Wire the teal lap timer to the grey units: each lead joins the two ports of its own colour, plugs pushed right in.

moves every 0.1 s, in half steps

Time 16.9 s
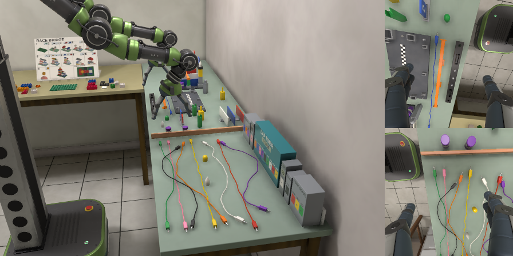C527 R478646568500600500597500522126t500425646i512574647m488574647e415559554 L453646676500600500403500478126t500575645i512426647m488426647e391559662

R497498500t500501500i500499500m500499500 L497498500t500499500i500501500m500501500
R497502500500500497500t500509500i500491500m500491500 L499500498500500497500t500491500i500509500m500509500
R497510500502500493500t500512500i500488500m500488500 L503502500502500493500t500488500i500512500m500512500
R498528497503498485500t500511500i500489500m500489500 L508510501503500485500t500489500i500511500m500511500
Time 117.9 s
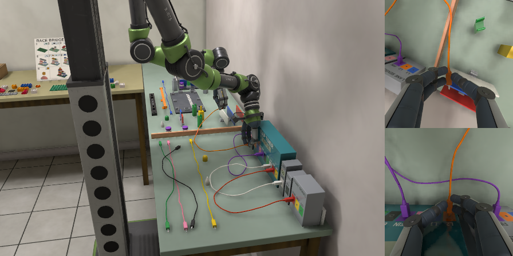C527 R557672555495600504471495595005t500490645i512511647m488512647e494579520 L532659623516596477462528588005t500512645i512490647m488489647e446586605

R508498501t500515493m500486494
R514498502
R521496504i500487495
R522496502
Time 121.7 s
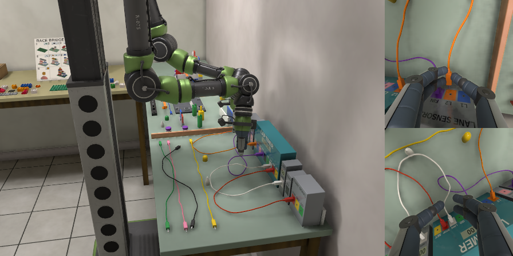C527 R543657514504597524517476596015t500483645i512516647m488515646e461586495 L547672586500598479496521598005t500512645i512490647m488489647e469584600

R498498497 Lt500492497
Li500507497m500507497
hold
hold
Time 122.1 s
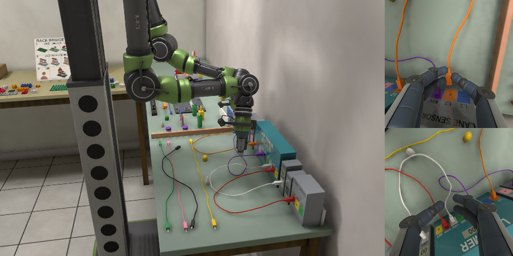C527 R543657513504597523518476596015t500483645i512516647m488515646e461586495 L547672586500598479496521598005t500512645i512490647m488489647e469584600

L501498502
L507498502
L514498504
L517498505
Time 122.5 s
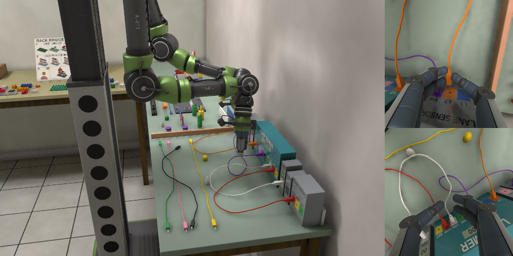C527 R543657513504597523518476596015t500483645i512516647m488515646e461586495 L549672586500598479496521598005t500512645i512490647m488489647e471583600

L517500505501500502500
L515500503
L515498503
L510498502
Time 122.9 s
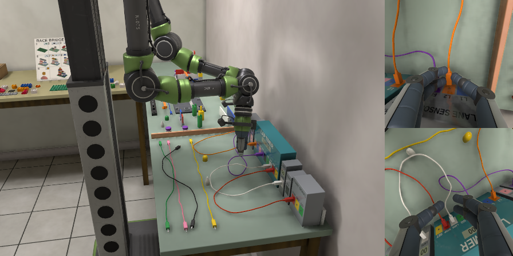C527 R543657513504597523518476596015t500483645i512516647m488515646e461586495 L551672587499598479496521598005t500512645i512490647m488489647e474582599

hold
L504498502499500498500t500491496i500508497m500508497
Lt500489495i500509496m500509496
Lt500488495i500510496m500510496
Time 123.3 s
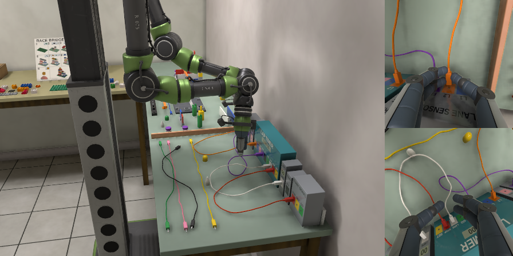C527 R543656513504597523518476596015t500483645i512516647m488515646e461586495 L552672587499598479496521598005t500511645i512490647m488489647e475582599

L503498500
hold
L504498499t500486494i500513495m500513495
L508498501t500485493i500513494m500513494
L514496502
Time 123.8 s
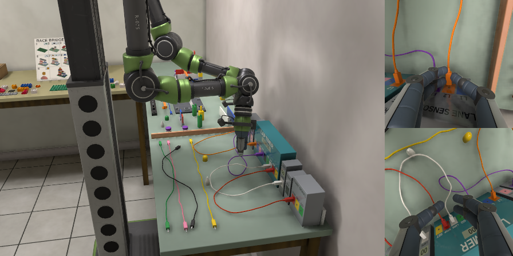C527 R543656513504597523518476596015t500483645i512516647m488515646e461586495 L552672587499598479496521598005t500511645i512490647m488490647e475582599

L521496504
L524496504
L528494503
L529494505
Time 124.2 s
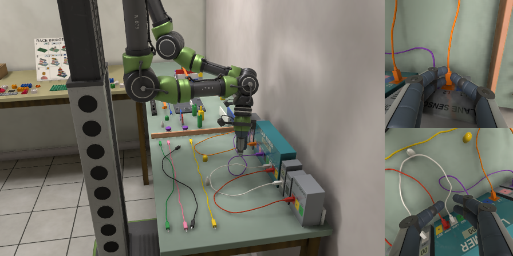C527 R543656513504597523517476596015t500483645i512516647m488515646e461586495 L553672587498598479496521598004t500511644i512489647m488489647e478581599

L527494504
L525494503
hold
L522494502
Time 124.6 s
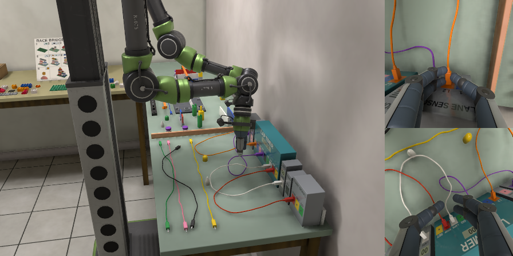C527 R543656513504597523517476596015t500483645i512516647m488515646e461586495 L554672588497598479496521598005t500510644i512489647m488489647e479581599

L518494501
L513496500
L504496499
L499496498
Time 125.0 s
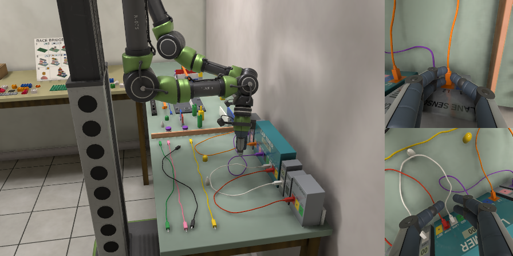C527 R543656513504597523517476596015t500483645i512516647m488515646e461586495 L554672588498598479496521598005t500510644i512489647m488489647e478581599

L496498498
L493498498
hold
hold
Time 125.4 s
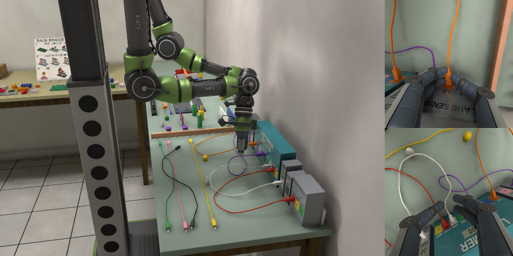C527 R543657514504597523518476596015t500483645i512516647m488515646e461586495 L554672587499598479496521598004t500511644i512490647m488489647e477582599

hold
R495500497500502500500t500496500i500504500m500505500 L496492498t500486494i500513495m500513495
R493500491500506500500i500505500 L496486498t500491496i500509496m500509496
R488502479498512501500t500496500 L494472499t500499499i500501499m500501499
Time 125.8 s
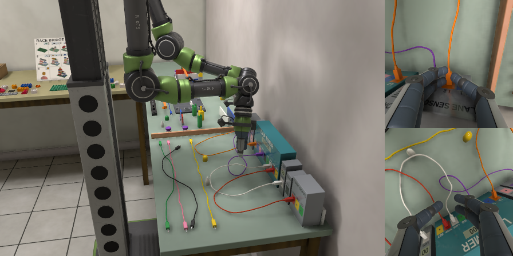C527 R543657513504597523519476595022t500480645i512519647m488519646e461586495 L554672587499598479496521598005t500512645i512491646m488489647e476582599

R483502470497516502500 L492460499501494502500t500505501i500495500m500496500
R476504460497520502500 L478460498501482502500t500505501i500492501m500495500
R474506454495524504500 L459472497502468503500
R473506450495526504500 L445486495504458505500
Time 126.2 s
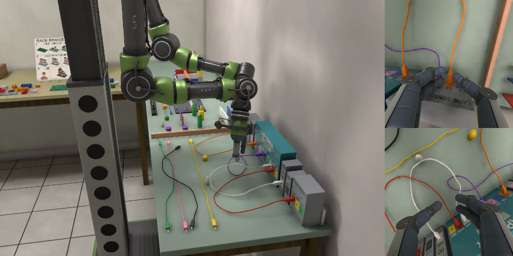C527 R540657507505598521529478593025t500478645i512521647m488520646e458586495 L551666587500598480488520597013t500516646i512486646m488486646e472583600

R473506450495526504500 L442492495507454505500
R473506450495526504500 L439496495507454505500
R470508450494526505500 L442496495505454506500
R472506448494528505500 L439498495504454505500
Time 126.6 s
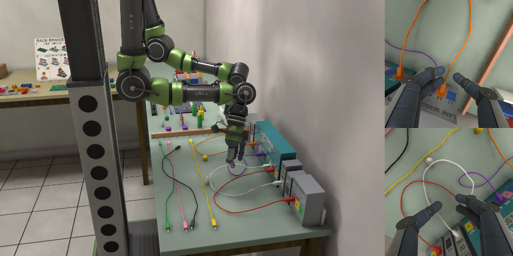C527 R535659497506598517545482588025t500478646i512521647m488520646e455586495 L540665586503599484460516590015t500516646i512484646m488485647e466584600

R472506448494528505500 L442496495504452505500
R473506450495528504500 L439498495502454499500
R473506450495526504500 L441496496501454494500
R471506451495526504500 L441498496497454490500
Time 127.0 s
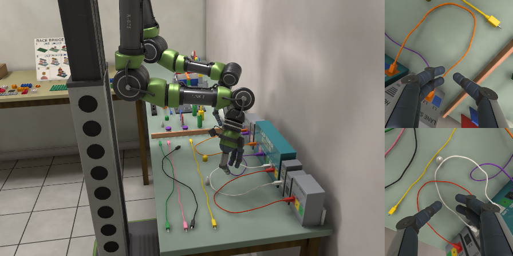C527 R531660489506599514558485580025t500478646i512521647m488520646e454586496 L531665585508599486437516576015t500516646i512484646m488485647e458586602

R470506450494526505500 L441498496496454488500
R470506450494528505500 L441498496494454489500
R473508450494528505500 L439498495493454491500
R474506449494528505500 L439498495494454492500
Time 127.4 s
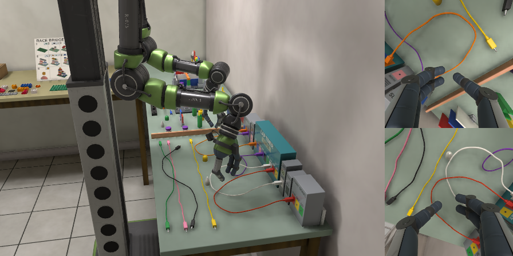C527 R527661481505599511569489571025t500478646i512521647m488520646e453586498 L523665584517598487423521559015t500516646i512484646m488485647e447586605

R474506449495526504500 L439498495495454497500
R474506449494526502500 L439498495494454499500
R472508448494526502500 L439500495494454502500
R472510448494528505500 L442506495497454505500
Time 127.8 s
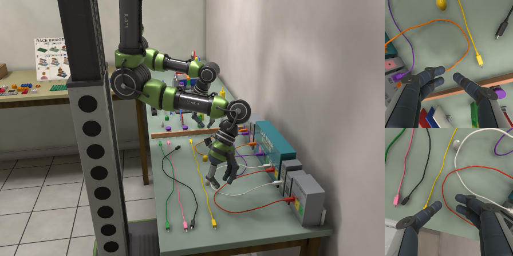C527 R523663472505600507581492559025t500478646i512521647m488520646e453586499 L512664583522597489409524533015t500516646i512484646m488485647e437586609

R472514448494528505500 L444512494498454510500
R473518450494526505500 L447518494500454513500
R473526450494526505500 L448526496501456517500
R473534450495526504500 L451534496503458520500
